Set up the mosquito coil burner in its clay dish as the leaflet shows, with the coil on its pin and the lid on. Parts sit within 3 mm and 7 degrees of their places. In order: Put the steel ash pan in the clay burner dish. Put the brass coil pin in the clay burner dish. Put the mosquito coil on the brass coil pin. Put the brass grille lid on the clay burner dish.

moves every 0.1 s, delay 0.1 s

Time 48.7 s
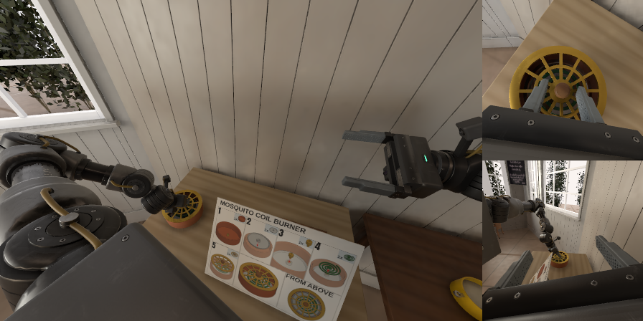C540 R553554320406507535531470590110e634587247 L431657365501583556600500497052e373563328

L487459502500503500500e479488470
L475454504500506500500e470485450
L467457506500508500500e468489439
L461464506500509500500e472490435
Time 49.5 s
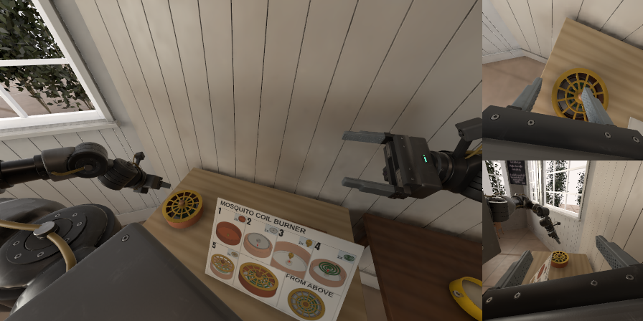C540 R553555320406507534531470590110e635587247 L413632369511583555598500481070e358557297

hold
hold
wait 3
L500501499
hold
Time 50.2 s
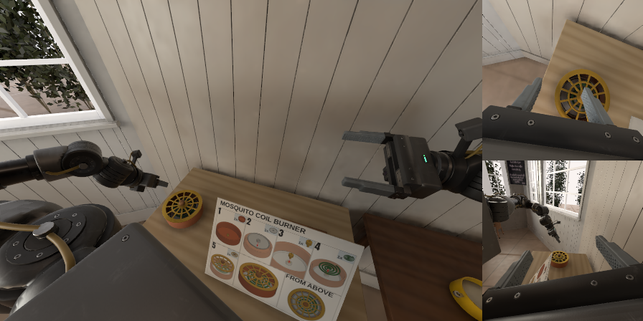C540 R553555320406507535531470590110e634587247 L411631369511583555598500480070e357556293

hold
hold
hold
hold
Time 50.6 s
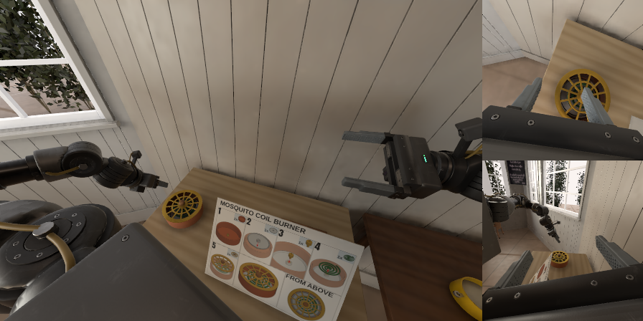C540 R553555320406507535531470590110e634587247 L411632369511583555598500480070e357556293

hold
hold
hold
hold
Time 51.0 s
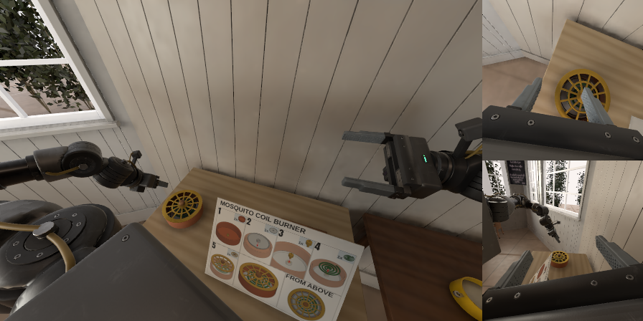C540 R553555320406507535531470590110e634587247 L411632369511583555598500480070e357556293

done
